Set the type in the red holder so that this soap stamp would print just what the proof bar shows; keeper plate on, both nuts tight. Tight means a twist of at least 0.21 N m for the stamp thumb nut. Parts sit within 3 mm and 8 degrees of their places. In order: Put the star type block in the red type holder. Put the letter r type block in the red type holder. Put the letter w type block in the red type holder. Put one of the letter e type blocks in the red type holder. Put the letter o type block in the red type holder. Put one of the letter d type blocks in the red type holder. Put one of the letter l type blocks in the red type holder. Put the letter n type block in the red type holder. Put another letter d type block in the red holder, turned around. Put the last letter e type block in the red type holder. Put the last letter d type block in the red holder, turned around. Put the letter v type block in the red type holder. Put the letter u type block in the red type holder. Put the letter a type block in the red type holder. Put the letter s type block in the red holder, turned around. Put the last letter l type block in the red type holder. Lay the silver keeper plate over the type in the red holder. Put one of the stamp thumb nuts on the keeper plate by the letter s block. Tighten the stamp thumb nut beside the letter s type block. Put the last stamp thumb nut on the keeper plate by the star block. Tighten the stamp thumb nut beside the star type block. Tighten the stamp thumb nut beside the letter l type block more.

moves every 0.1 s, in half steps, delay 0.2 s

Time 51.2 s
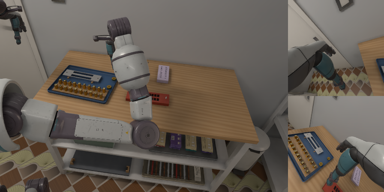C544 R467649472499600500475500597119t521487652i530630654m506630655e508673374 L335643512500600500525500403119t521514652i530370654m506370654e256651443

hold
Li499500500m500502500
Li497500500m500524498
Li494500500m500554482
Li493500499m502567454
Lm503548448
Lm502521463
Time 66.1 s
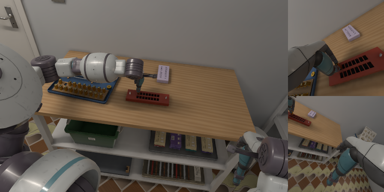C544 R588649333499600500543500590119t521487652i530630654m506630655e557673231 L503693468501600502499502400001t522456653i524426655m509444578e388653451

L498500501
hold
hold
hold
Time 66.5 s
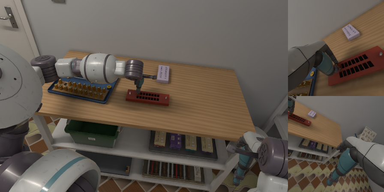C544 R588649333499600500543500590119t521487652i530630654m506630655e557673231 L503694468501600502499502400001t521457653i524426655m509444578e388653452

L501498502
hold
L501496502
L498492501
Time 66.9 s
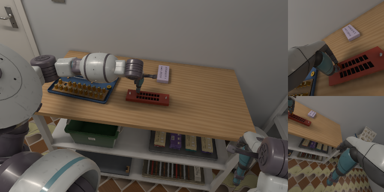C544 R588649333499600500543500590119t521487652i530630654m506630655e557673231 L503693468501600502499502400001t521457653i524426655m509444578e388653452

L498490501
L500494500
hold
hold
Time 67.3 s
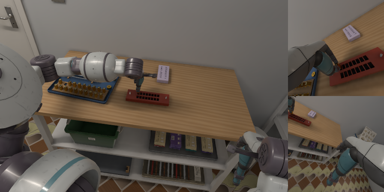C544 R588649333499600500543500590119t521487652i530630654m506630655e557673231 L503692468501600502499502400001t521457653i524426655m509444578e388653452

hold
hold
hold
L501500497
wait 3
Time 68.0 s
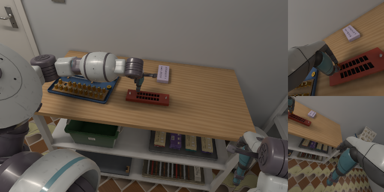C544 R588649333499600500543500590119t521487652i530630654m506630655e557673231 L503692468501600502499502400001t521457653i524426655m509444578e388652452

hold
L500500500497500499500
L500502500495500498500
L498506501
L498510501
L500512500
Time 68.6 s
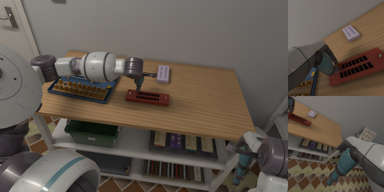C544 R588649333499600500543500590119t521487652i530630654m506630655e557673231 L503692468502600500499500400001t521457653i524426655m509444578e388653452

L500512500
L499512498
L499510498
hold
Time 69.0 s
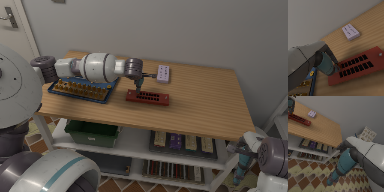C544 R588649333499600500543500590119t521487652i530630654m506630655e557673231 L503694468502600500499500400001t521457653i524426655m509444578e387654451

L500500500
hold
hold
hold
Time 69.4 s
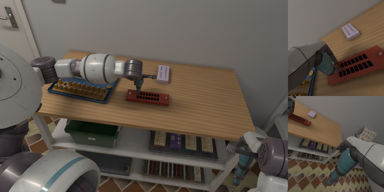C544 R588649333499600500543500590119t521487652i530630654m506630655e557673231 L503695467502600500499500400001t521457653i524426655m509444578e387655451

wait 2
Lt502487496i502513496
Lt501496499i501504499
Lt500501500i500499500
hold
Lt500501500i500499500
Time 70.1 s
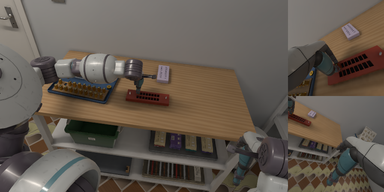C544 R588649333499600500543500590119t521487652i530630654m506630655e557673231 L503695467502600500499500400002t521457653i524426655m509444578e387655451

hold
Lt500502500i499498500
Lt500502500i499497500
Li499498500
Lt500502500m500500502
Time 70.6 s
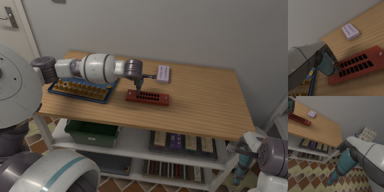C544 R588649333499600500543500590119t521487652i530630654m506630655e557673231 L503695467502600500499500400005t521460653i524424655m509444578e387655451

Lm500501509
L501494502m500501506
L500486500m500501509
L500476500t501500500m500500506
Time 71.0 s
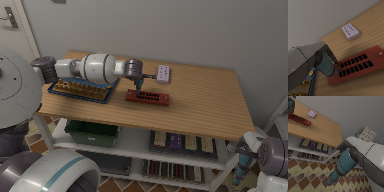C544 R588649333499600500543500590119t521487652i530630654m506630655e557673231 L503695467502600500499500400008t521462653i523422655m509445581e387655451

L497470499m500500506
L489468500
L476470498m500500502
L452476496500502500500
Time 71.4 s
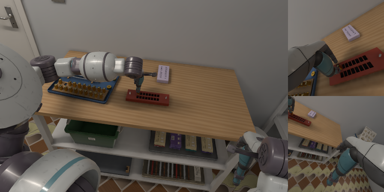C544 R588649333499600500543500590119t521487652i530630654m506630655e557673231 L503691468502600500499500400008t521462653i523422655m509446591e387653452

L428484494501504502500e429494510
L408492492501504502500e412494510
L401496490499504503500e405496506
L399500489499506503500e396504501
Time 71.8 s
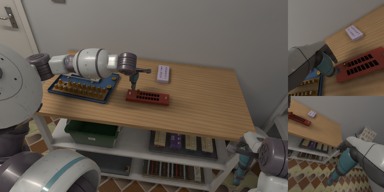C544 R588649333499600500543500590119t521487652i530630654m506630655e557673231 L494686467502600500498500400008t522462653i523422655m509446592e379652453

L399500489499506503500e397502496
L397502490499506503500e397498492
L397502490498506501500e393498487
L399502489498506501500e392498481
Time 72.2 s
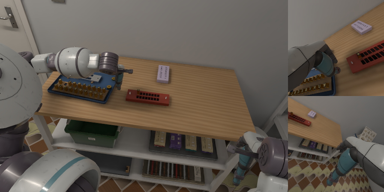C544 R588649333499600500543500590119t521487652i530630654m506630655e557673231 L474686465501600501494501400008t522462653i523422655m509446592e358652454

L399502491499504503500e395494478
L399506491499504503500
L404514492499504503500
L421522492
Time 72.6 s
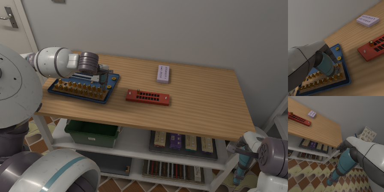C544 R588649333499600500543500590119t521487652i530630654m506630655e557673231 L453686463501600501491501400008t522462653i523422655m509446592e336651450

L443526495
L471528495
L489524500
L498516501
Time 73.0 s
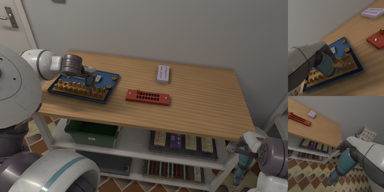C544 R588649333499600500543500590119t521487652i530630654m506630655e557673231 L436690461500600500489500401008t522462653i523422655m509446592e318652444

Le498492501
L500500500
hold
L500502500t500501500i500499500
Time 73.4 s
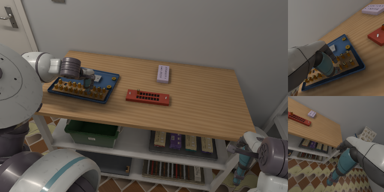C544 R588649333499600500543500590119t521487652i530630654m506630655e557673231 L435693461500600500489500401008t522462653i523422655m509446592e317653443

L500508500500502500500t500503500i500497500
L501516497
L501522497
L500520500
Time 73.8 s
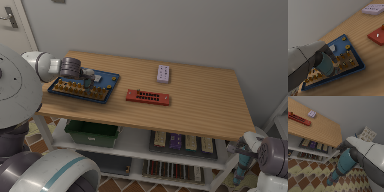C544 R588649333499600500543500590119t521487652i530630654m506630655e557673231 L435693461500600500488500401009t521463653i523421655m509446593e316652443

L500512500
L500504500
hold
hold
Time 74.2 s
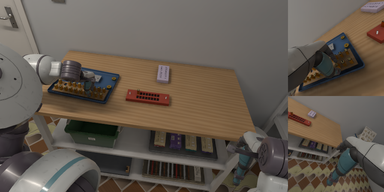C544 R588649333499600500543500590119t521487652i530630654m506630655e557673231 L435697461500600500488500401012t521465653i523419655m509446593e316654443

Lt500495500i500504500
Lt500494500i500506500
Lt500494500
Lt500495500i501506500
Lt500495500i501506500
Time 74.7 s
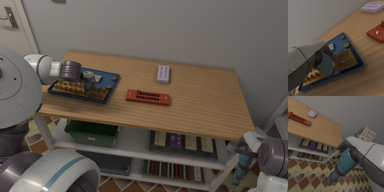C544 R588649333499600500543500590119t521487652i530630654m506630655e557673231 L435697461500600500488500401006t521461653i523423655m509446593e316654443

Lt500499499i501503499
Lt500493497i501508497m500500499
Lt501486495i502514494m500501496
Lt502482494i503517494
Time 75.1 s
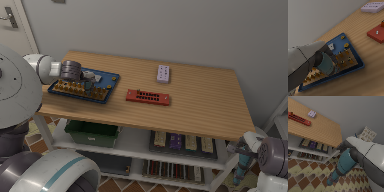C544 R588649333499600500543500590119t521487652i530630654m506630655e557673231 L435697461500600500488500401003t521459654i524426656m509446593e316654443

Lm500500496
L500498500m500500496
L500492500m500500496
L500484500i502517494m500500496
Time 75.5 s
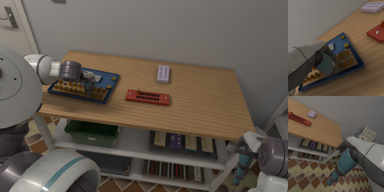C544 R588649333499600500543500590119t521487652i530630654m506630655e557673231 L435697461500600500488500401000t521457653i525427655m509446588e316654443

L500478500
L500472500m500500496
L500466500
L502458499m500500497
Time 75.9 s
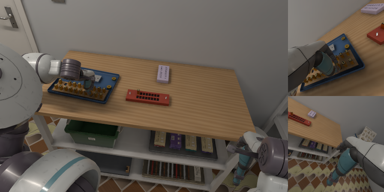C544 R588649333499600500543500590119t521487652i530630654m506630655e557673231 L435694461500600500488500401000t521457653i524427655m509446583e316653443

L508454499m500499498
L527456497502498499500e532480518
L554464498
L580476497504498501500
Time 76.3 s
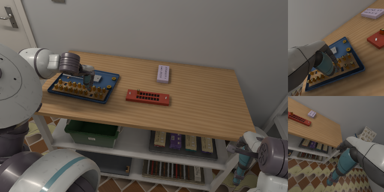C544 R588649333499600500543500590119t521487652i530630654m506630655e557673231 L436686461500600500488500401001t521457653i524427655m509445580e318650444

L596486496506496500500
L602494496506494500500e617504531
L604498493506494498500e609480527
L604500495508496497500e610462523
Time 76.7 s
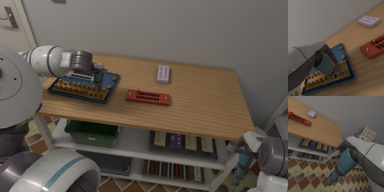C544 R588649333499600500543500590119t521487652i530630654m506630655e557673231 L452681460501600503490503401001t521457653i524427655m509445580e334650450

L604500493508496499500e608450519
L604500493508496499500e607454513
L604498495508496497500e608470504
L601502496508496497500e606488499
